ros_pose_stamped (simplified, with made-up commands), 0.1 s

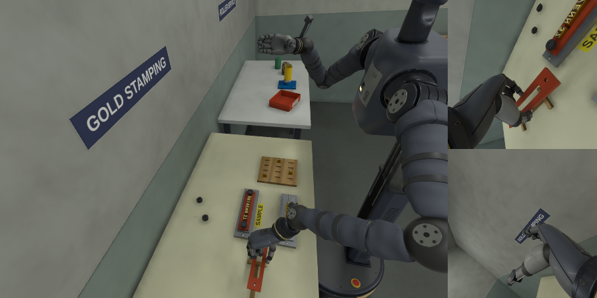R 433 -83 1457, 5 98 17, 98 -9 20, 96, tips 15 -12 123, 21 106 124, 4 106 125, -13 107 122, -28 104 102. L 430 458 930, 3 39 -92, -100 7 0, 23, tips 15 -19 124, 15 -71 125, 6 -44 66, -10 -41 58, -21 -40 53. Base. Camera 396 820 1726, 23 -73 -65, -97 -23 -9
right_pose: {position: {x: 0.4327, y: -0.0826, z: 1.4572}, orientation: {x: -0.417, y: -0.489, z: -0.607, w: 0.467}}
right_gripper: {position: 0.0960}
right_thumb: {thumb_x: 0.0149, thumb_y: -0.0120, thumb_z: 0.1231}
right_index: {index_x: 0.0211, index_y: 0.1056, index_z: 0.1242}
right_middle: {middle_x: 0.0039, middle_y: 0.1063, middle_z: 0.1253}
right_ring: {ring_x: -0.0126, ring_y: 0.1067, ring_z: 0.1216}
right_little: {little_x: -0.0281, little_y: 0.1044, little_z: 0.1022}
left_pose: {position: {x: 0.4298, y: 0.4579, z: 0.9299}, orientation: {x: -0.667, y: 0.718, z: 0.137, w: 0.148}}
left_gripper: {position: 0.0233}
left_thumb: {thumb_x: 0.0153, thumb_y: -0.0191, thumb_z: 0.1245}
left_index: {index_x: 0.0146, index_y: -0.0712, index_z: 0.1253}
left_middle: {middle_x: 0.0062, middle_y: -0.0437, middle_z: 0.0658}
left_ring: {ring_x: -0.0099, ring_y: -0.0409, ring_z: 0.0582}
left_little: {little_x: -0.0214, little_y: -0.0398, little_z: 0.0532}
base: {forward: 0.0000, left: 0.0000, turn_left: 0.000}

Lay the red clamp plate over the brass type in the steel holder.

right_pose: {position: {x: 0.4330, y: -0.0826, z: 1.4572}, orientation: {x: -0.418, y: -0.489, z: -0.607, w: 0.467}}
left_pose: {position: {x: 0.4087, y: 0.4085, z: 0.9298}, orientation: {x: -0.670, y: 0.715, z: 0.137, w: 0.147}}
left_gripper: {position: 0.0088}
left_thumb: {thumb_x: 0.0164, thumb_y: -0.0419, thumb_z: 0.1194}
left_index: {index_x: 0.0177, index_y: -0.0494, index_z: 0.1194}
left_middle: {middle_x: 0.0062, middle_y: -0.0447, middle_z: 0.0628}
left_ring: {ring_x: -0.0099, ring_y: -0.0413, ring_z: 0.0566}
left_little: {little_x: -0.0214, little_y: -0.0408, little_z: 0.0512}
base: {forward: 0.0001, left: 0.0000, turn_left: 0.000}
